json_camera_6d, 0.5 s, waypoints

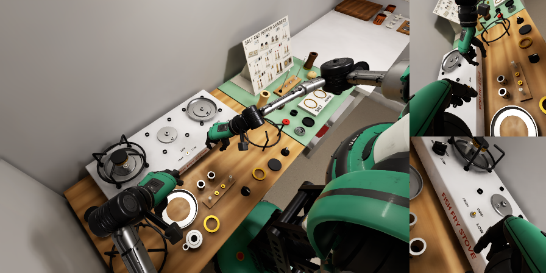R 45 46 803, -2 58 81, -98 -17 10, 16, tips 15 25 124, 15 69 126, 6 44 74, -10 40 66, -22 40 59. L -97 172 547, -2 59 81, -42 73 -54, 96, tips 15 12 123, 21 -106 124, 4 -106 125, -13 -107 122, -28 -104 102. Base. Camera 790, 2 -59 -81
{"right": {"position": [0.045, 0.046, 0.803], "rotation": [-0.197, 0.795, -0.574, -0.980, -0.172, 0.098], "gripper": 0.016, "thumb": [0.015, 0.025, 0.124], "index": [0.015, 0.069, 0.126], "middle": [0.006, 0.044, 0.074], "ring": [-0.010, 0.040, 0.066], "little": [-0.022, 0.040, 0.059]}, "left": {"position": [-0.097, 0.172, 0.547], "rotation": [0.908, 0.349, -0.230, -0.418, 0.731, -0.540], "gripper": 0.096, "thumb": [0.015, 0.012, 0.123], "index": [0.021, -0.106, 0.124], "middle": [0.004, -0.106, 0.125], "ring": [-0.013, -0.107, 0.122], "little": [-0.028, -0.104, 0.102]}, "base": [0.000, 0.000, 0.000]}

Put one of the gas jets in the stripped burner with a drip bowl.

{"right": {"position": [0.071, 0.151, 0.757], "rotation": [-0.165, 0.795, -0.584, -0.986, -0.145, 0.080], "gripper": 0.016, "thumb": [0.015, 0.025, 0.124], "index": [0.015, 0.069, 0.126], "middle": [0.006, 0.044, 0.074], "ring": [-0.010, 0.040, 0.065], "little": [-0.021, 0.040, 0.059]}, "left": {"position": [-0.097, 0.173, 0.547], "rotation": [0.908, 0.349, -0.230, -0.417, 0.731, -0.540], "gripper": 0.096, "thumb": [0.015, 0.012, 0.123], "index": [0.021, -0.106, 0.124], "middle": [0.004, -0.106, 0.125], "ring": [-0.013, -0.107, 0.122], "little": [-0.028, -0.104, 0.102]}, "base": [0.000, 0.000, 0.000]}
